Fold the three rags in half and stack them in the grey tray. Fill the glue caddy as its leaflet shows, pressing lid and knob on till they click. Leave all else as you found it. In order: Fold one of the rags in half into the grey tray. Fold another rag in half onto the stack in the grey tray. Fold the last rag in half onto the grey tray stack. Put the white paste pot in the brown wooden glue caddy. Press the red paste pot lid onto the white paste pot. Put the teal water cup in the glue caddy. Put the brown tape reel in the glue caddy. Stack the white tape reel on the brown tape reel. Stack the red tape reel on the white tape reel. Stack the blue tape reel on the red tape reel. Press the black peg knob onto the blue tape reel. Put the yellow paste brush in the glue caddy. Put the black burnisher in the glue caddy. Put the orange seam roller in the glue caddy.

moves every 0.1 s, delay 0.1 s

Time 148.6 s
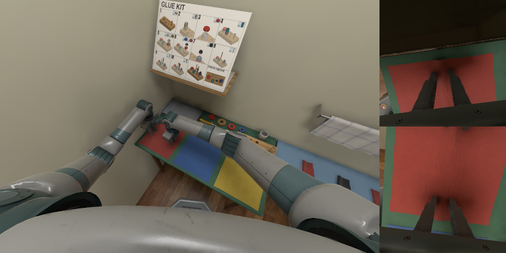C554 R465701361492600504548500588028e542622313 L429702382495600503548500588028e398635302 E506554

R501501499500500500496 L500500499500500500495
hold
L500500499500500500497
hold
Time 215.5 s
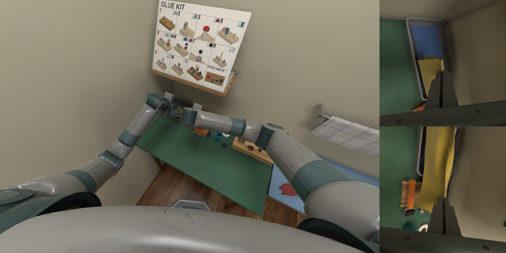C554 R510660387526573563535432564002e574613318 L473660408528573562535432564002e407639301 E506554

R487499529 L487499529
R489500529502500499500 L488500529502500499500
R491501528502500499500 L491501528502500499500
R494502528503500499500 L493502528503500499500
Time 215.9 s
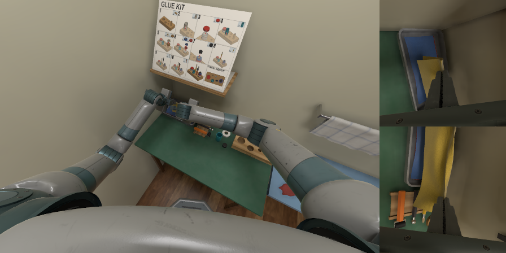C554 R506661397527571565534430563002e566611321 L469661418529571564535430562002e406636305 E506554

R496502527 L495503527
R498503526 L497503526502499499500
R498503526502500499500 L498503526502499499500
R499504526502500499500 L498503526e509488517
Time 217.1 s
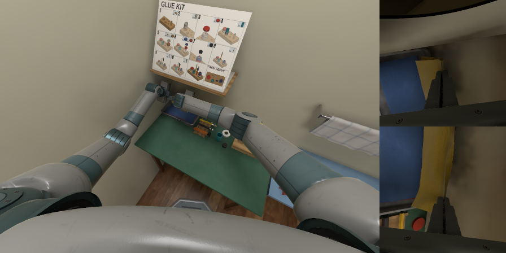C554 R503666424529567569532426559002e548605324 L466666444531567567532426559002e415626319 E506554

R506505511 L505505512
R505504510 L505504510
R503503507 L503502507
R503502504 L502501504
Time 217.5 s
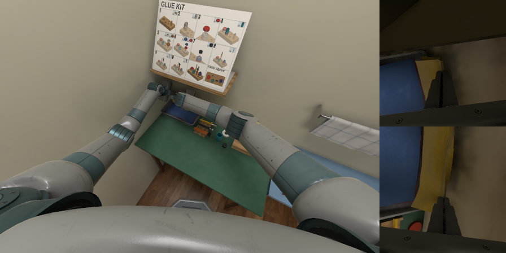C554 R504668429529567569532426558002e545604324 L467668450532567567532426559002e419623323 E506554

R502500501 L501500502
L501499500
hold
hold
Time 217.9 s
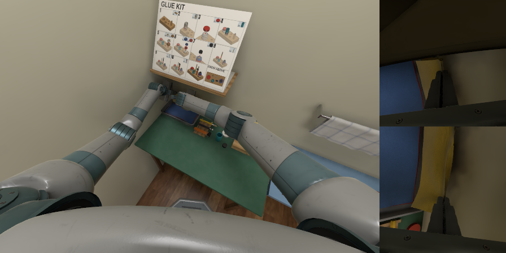C554 R504669431529567569532426558002e543604324 L467669451531567567532426559002e421622324 E506554

hold
hold
R503498498 L502497498
hold
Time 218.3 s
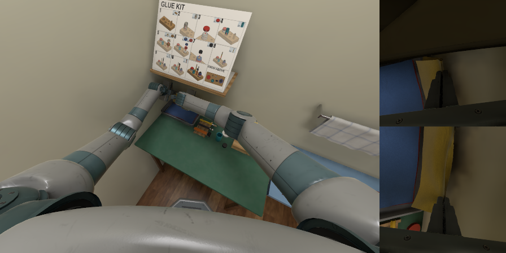C554 R505669431529567569532426558002e543604324 L467669451531567567532426559002e421622324 E506554

hold
hold
hold
hold
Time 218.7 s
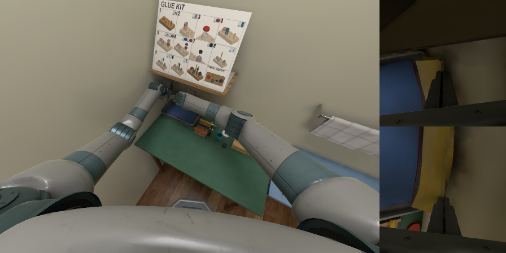C554 R505669431529567569532426558002e544604324 L468669451531567567532426559002e421622324 E506554

hold
hold
hold
R502500500 L502500500
R503501501 L502501501
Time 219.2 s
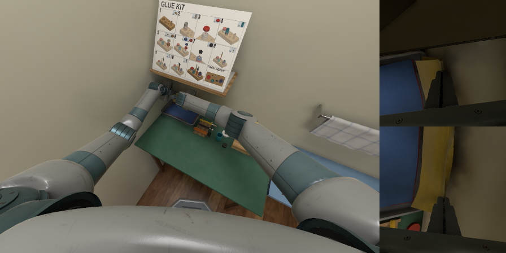C554 R505669431529567569532426558002e544604324 L468669451531567567532426559002e421622324 E506554

R504503503 L503503503
R504504503 L503504503
R502504500 L502504500
R500504495499500501500 L499504495500500501500
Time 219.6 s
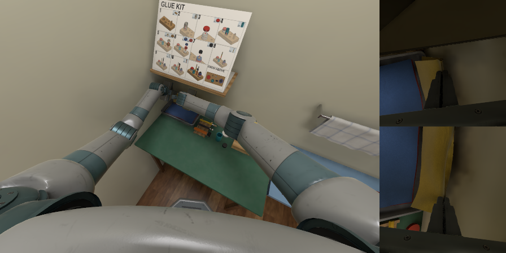C554 R506670432529567569532426558002e543604324 L468670452532567567532426559002e423621325 E506554

R497504490 L496504490499500501500
R495504487498500501500 L495503487498500501500
R494504486498500501500e499501499 L494503487498500501500
R494505486497500501500 L494505487498500502500
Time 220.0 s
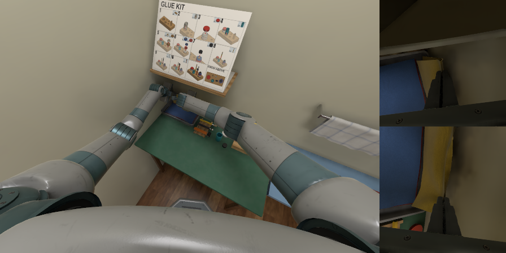C554 R505672430528568568533427559002e543605324 L467672450531568567533427559002e421623323 E506554

R495508487497500502500 L494509487497500502500
R495511487496500502500 L495511487496500502500
R496513487496500503500 L494512487496500502500
R495513487495500503500 L494513487496500503500
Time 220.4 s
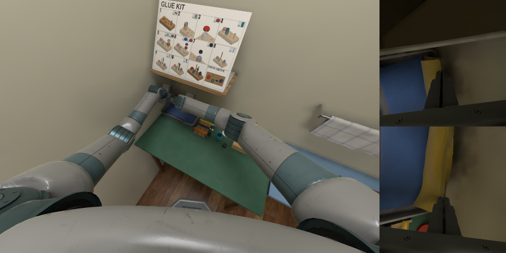C554 R503675426527570566534429562002e544606323 L465675447530570565534429562002e419624321 E506554

R495513486495500503500 L494514486496500503500
R495513486495500502500 L494514486495500503500
R495514486496500502500 L494514487495499503500e498498501
R495513487496500502500 L494512488495499503500
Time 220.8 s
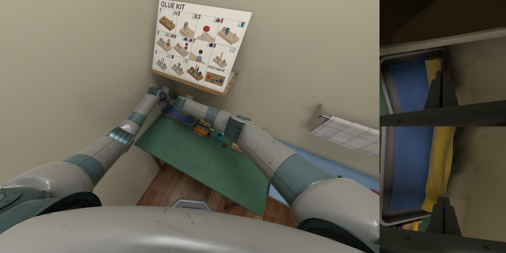C554 R500680422524575562536434566002e543608322 L463680442527575560537434565002e418626320 E506554

R497509491497500502500 L496508491
hold
R500500497
hold
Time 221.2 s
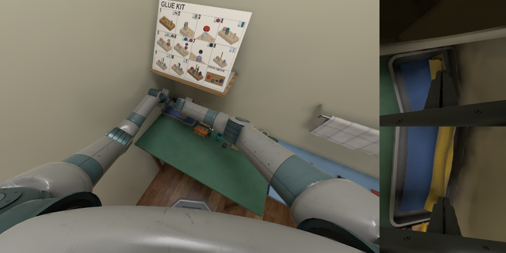C554 R499684419522578559538438568002e543609321 L461684439525578557538438569002e417626320 E506554

hold
R502495500501500499500 L502495501501500500500
R503492502502500499500 L503492503502500499500
R505486505503500498500 L504486506503500498500
R507483508504500498500 L506483507504500498500
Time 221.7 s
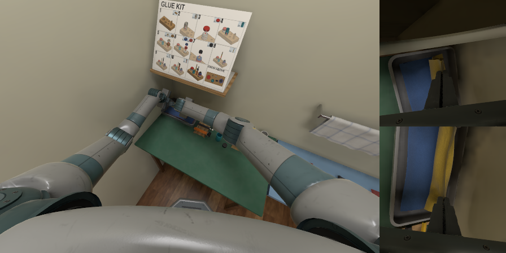C554 R499683419523577559537437568002e543609321 L462683440525578558537437568002e417626320 E506554

R507480509505500498500 L506479509505500498500
R507479510505500498500 L507479509505500498500
R507479509505500498500 L506479509505500497500
R508479509505501497500 L507480509505500497500
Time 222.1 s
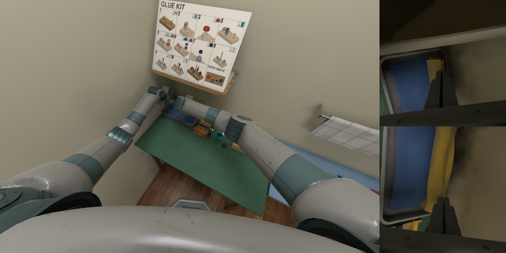C554 R500677422524574563536433565002e544608322 L463677443527574561536433565002e417625320 E506554

R508480509505501497500 L507480510505500497500
R507480510505500497500 L507479511505500498500
R507480511505500497500 L507479511505500498500
R507480511505500497500 L507480510505500498500
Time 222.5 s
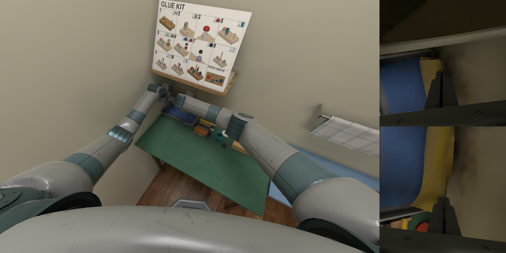C554 R502672426527570566534429561002e545606324 L465672446530570565534429562002e418624322 E506554

R507482510504500498500 L507482510505500498500
R507485509504500498500e499491505 L506485510505500498500
R507489509 L506489509
R507494509 L506494508
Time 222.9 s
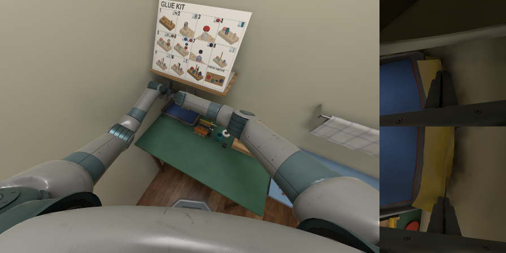C554 R505665430529565570532424557002e546603325 L468665451532565569532424557002e419623323 E506554

R506497507 L505496507
R504499504 L504498505
R503498501
hold
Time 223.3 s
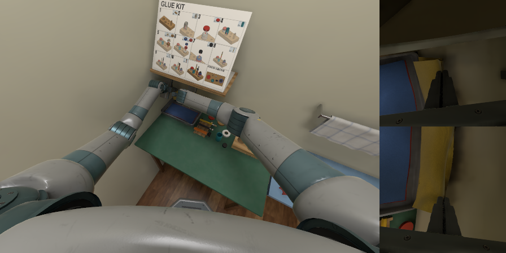C554 R506664433529564571531424556002e546601326 L469664454532564570531423556002e421621325 E506554

hold
hold
R501499499
hold
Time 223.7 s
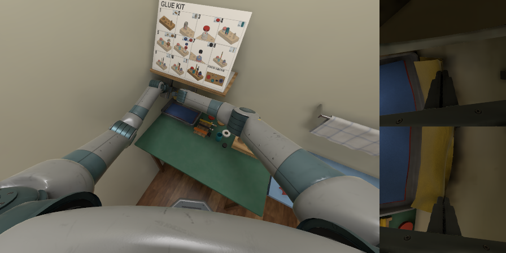C554 R507664433529564571531424556002e546601326 L469664454532564570531423556002e422621325 E506554

hold
hold
L501498499
hold
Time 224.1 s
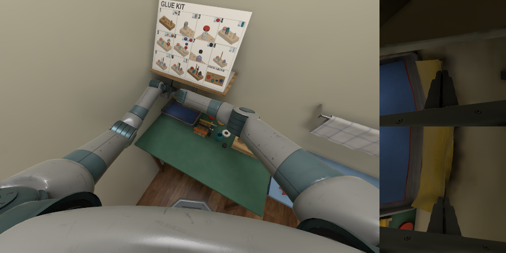C554 R507664434529564571531424556002e545601326 L469664454532564570531423556002e422621325 E506554

hold
hold
hold
hold
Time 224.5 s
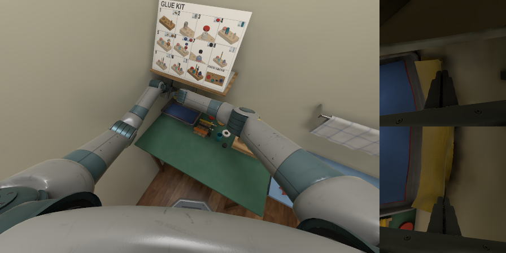C554 R507664434529564571531424556002e545601326 L469664454532564570531423556002e422621325 E506554

hold
hold
hold
R501500498 L500500498
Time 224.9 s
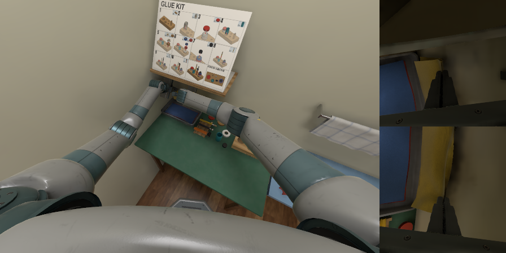C554 R507664434529564571531424556002e545601326 L469664454532564570531423556002e422621325 E506554

R502502499 L500502498
R502506500 L500505498
R503508501 L500507498
R503510501 L500508497
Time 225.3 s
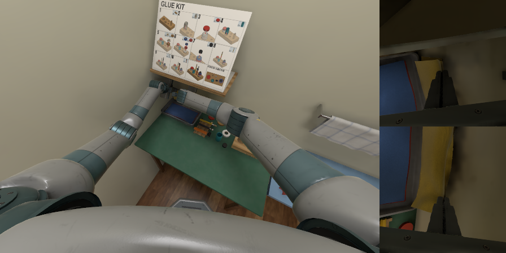C554 R507665434529564571531424556002e545601326 L469665454532564570531423556002e422621325 E506554

R503510501 L500508497
R502511500 L500508497
R501510499 L500508497
R501510498 L500507497
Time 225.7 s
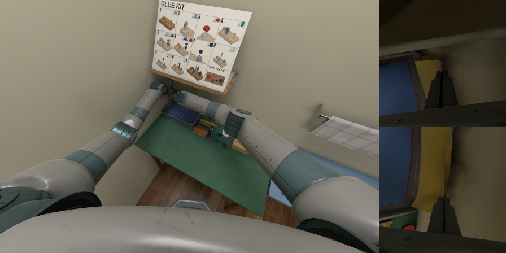C554 R507669435529564571531424557002e542602325 L469668453532564570531423556002e422622324 E506554

R501510498 L500507497
R502509498 L500505497
R502506498 L500504497
R501503498
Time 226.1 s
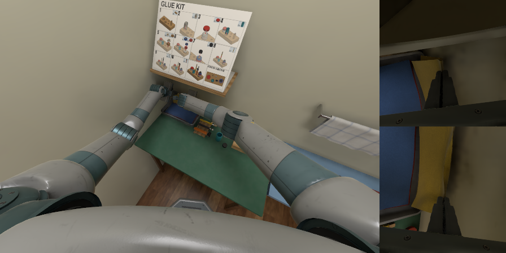C554 R507672435529564571531424556002e540604324 L469671453532564570531423556002e423622324 E506554

hold
hold
hold
hold
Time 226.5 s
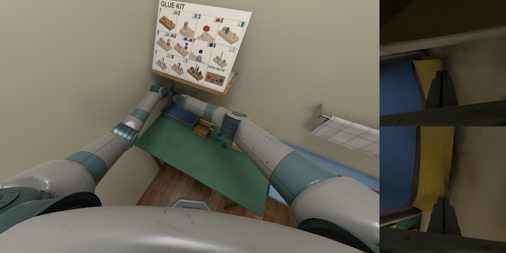C554 R507674435529564571531424556002e539604324 L469672453532564570531423556002e423623324 E506554

hold
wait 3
R501501495 L499500497499500500500
R499504493499500501500 L498502495
R498505490498500501500 L497503493498500501500
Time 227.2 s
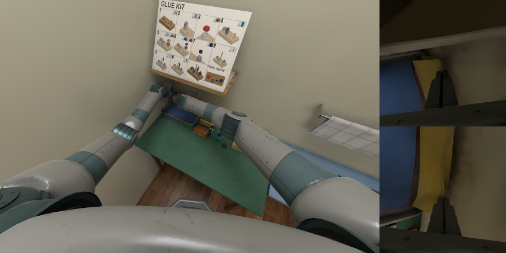C554 R507674435529564571531424556002e539604324 L469672453532564570531424556002e423623324 E506554

R497503489498500501500 L497503491498500502500
R496501488497500501500 L497503491497500502500
R496500488 L497503491
R496500488497501502500 L496503492498500501500
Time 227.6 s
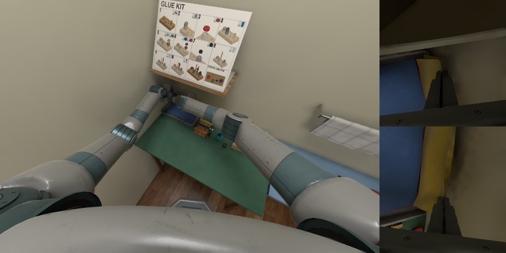C554 R506676432528566569532425558002e540606323 L468674450531567568532426558002e422623323 E506554

R496500488 L496504491498500502500
R496500488497500502500 L496503491497500502500
R496500488 L497503491
R496500488497500501500 L497502492497500501500
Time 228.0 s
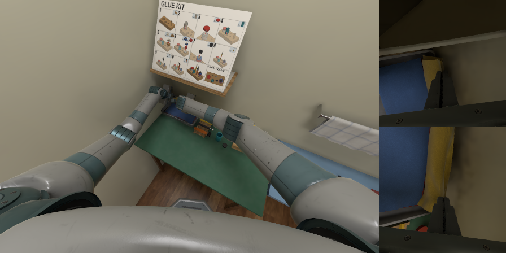C554 R504676428527569567534428560002e542607323 L466676448530569566534428560002e421624322 E506554

R496500488497500501500 L497503492498500501500
R497500492 L498501494498500501500e498495503
R499499495
hold
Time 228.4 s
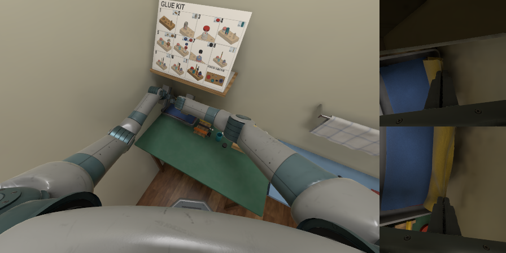C554 R502677425526571565534430563002e543607322 L465677446529571563535430563002e419625321 E506554

hold
hold
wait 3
R500500497500500501500 L500500497500500501500
R499502494499500501500 L498502495499500501500
